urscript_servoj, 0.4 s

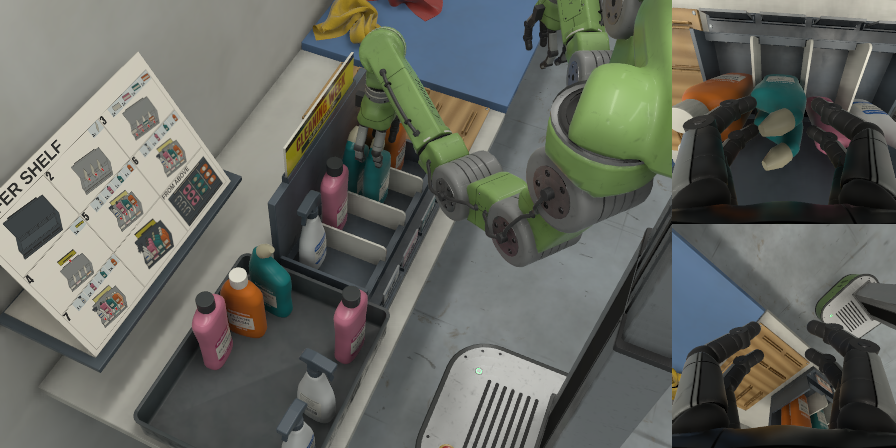R joints 63 -28 82 55 127 139 -71, 250 -538 211, 0 0 -100, -70 71 0, 50, tips 18 -33 146, 18 33 147, -18 33 147, -18 -33 146. L joints -38 19 32 56 129 136 79, 482 -124 190, 0 -1 -100, -3 100 -1, 59, tips 19 37 147, 18 -38 146, -18 -38 146, -18 37 146. Torso joints 835. Base. Camera 105 874 1311, 26 -55 -79, -90 -43 0
servoj([1.1077, -0.4915, 1.4272, 0.9540, 2.2148, 2.4190, -1.2406]) # right
rq_move(154) # right
set_thumb([0.018, -0.033, 0.146]) # right
set_index([0.018, 0.033, 0.147]) # right
set_middle([-0.018, 0.033, 0.147]) # right
set_ring([-0.018, -0.033, 0.146]) # right
servoj([-0.6706, 0.3353, 0.5646, 0.9718, 2.2518, 2.3788, 1.3767]) # left
rq_move(136) # left
set_thumb([0.019, 0.037, 0.147]) # left
set_index([0.018, -0.038, 0.146]) # left
set_middle([-0.018, -0.038, 0.146]) # left
set_ring([-0.018, 0.037, 0.146]) # left
set_torso([0.835])
set_base([0.000, 0.000, 0.0000])

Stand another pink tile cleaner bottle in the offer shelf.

servoj([1.1079, -0.4926, 1.4280, 0.9547, 2.2147, 2.4192, -1.2409]) # right
set_thumb([0.019, -0.033, 0.146]) # right
set_middle([-0.018, 0.033, 0.146]) # right
servoj([-0.6617, 0.3050, 0.7473, 0.9218, 2.0916, 2.5892, 1.2085]) # left
rq_move(134) # left
set_thumb([0.019, 0.038, 0.147]) # left
set_index([0.018, -0.038, 0.147]) # left
set_middle([-0.018, -0.038, 0.147]) # left
set_ring([-0.018, 0.038, 0.147]) # left
set_base([0.000, 0.000, 0.0002])
